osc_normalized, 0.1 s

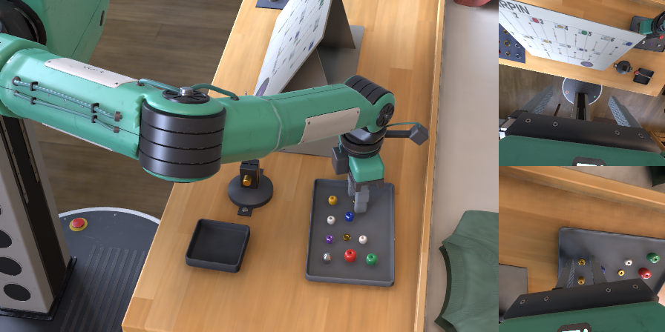R 642 -168 867, 1 0 -100, 33 -94 0, 30. L 421 81 1219, 0 0 -100, 0 -100 0, 110. Camera 652 -1160 1901, -14 70 -70, 99 16 -3

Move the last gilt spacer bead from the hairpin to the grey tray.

[0.000, 0.000, 0.000, 0.000, 0.000, 0.000, 0.37, 0.000, 0.000, 0.000, 0.000, 0.000, 0.000, -1.00]
